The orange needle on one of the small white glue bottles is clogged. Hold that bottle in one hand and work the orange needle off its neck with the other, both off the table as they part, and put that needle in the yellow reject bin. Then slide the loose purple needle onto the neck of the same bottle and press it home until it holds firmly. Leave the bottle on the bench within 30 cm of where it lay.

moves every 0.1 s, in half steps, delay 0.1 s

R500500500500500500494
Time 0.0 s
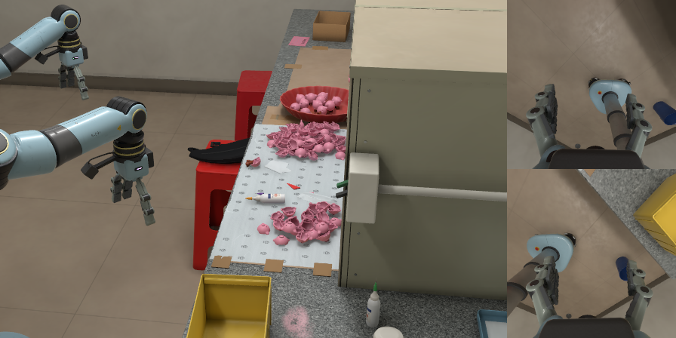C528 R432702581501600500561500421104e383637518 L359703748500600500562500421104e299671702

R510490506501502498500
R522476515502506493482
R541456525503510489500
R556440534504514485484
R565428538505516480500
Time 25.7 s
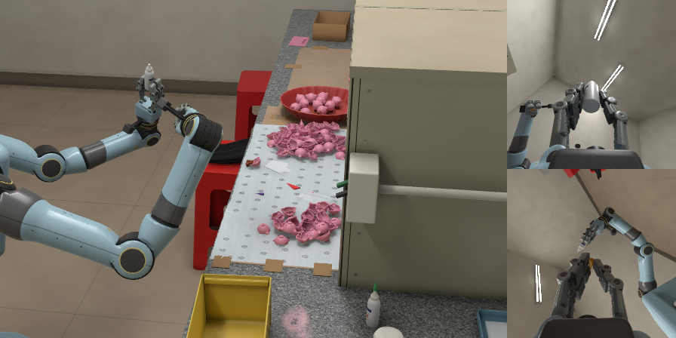C528 R449686660470529591448575459005e427732576 L417687732514409461416468544026e340745715

R538538429480508470500
R542536426478508470500
R540536420476506471500
R537530417474504471500
R532526412473502472500
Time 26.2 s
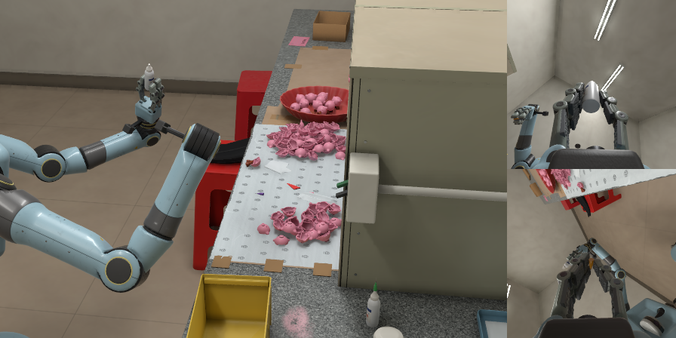C528 R460696640488552585466578447005e425725558 L417687732514409461416468544026e340745715

R529522408473502474500
R527518407472500476500
R524516406468500477500
R527518407468498477500
R531520408468498479500
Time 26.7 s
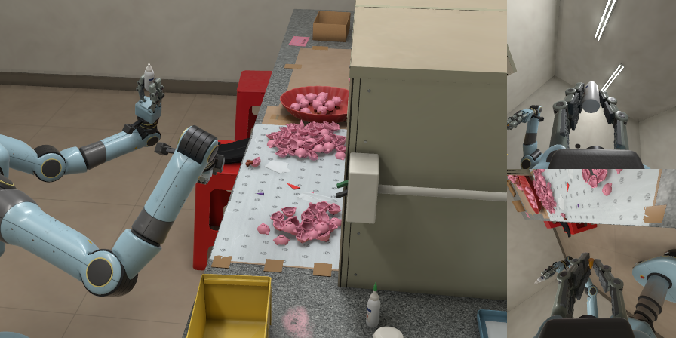C528 R468702616503573568483568428005e420716544 L417687732514409461416468544026e340745715

R536524411468498479500
R539526414468500479500
R544530417468500479500
R546532419468498479500
R546532417466498479500
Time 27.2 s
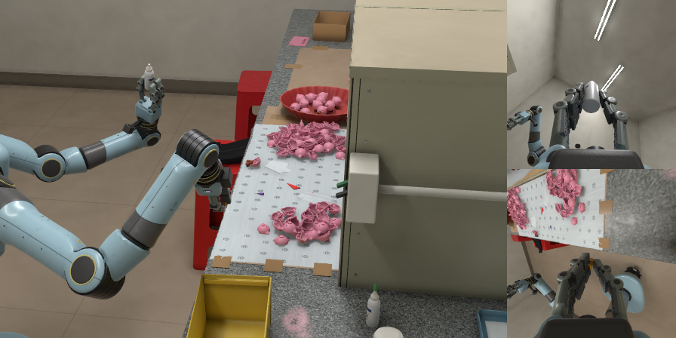C528 R479709593518587546495547412005e416711536 L417687732514409461416468544026e340745715

R543532415465498482500
R538528412464496486500
R534526411463496491500
R527522409461496493500
R521518408462494495500
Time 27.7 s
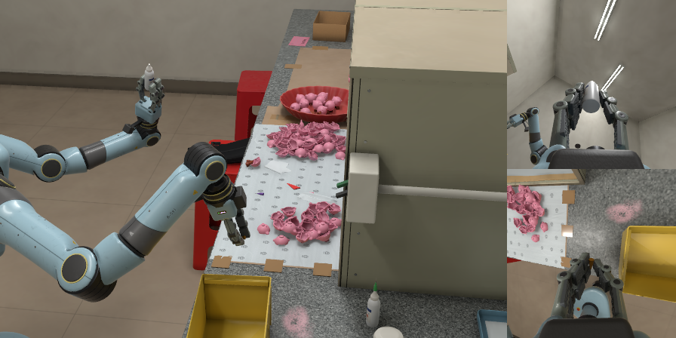C528 R489716570528594517503517402005e414709533 L417687732514409461416468544026e340745715

R515514408462494497500
R511514411463494499500
R505526419468498506500
R499542430476502512500
R493560456490508517500
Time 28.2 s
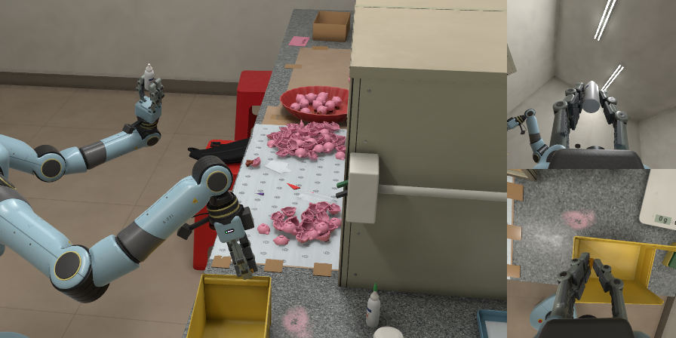C528 R492722546526596489507487401005e412707530 L417687732514409461416468544026e340745715

R489570480500514518500
R486576495507516519500
R485576497509516518500
R487562497508514515500
R491542496507510511514
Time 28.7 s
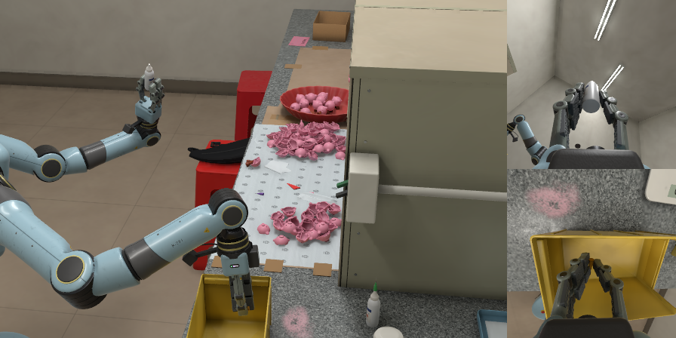C528 R490741542509599489498489401005e412712531 L417687732514409461416468544026e340745715

R496520499 L498498500
R498506500500502502500
hold
hold
hold
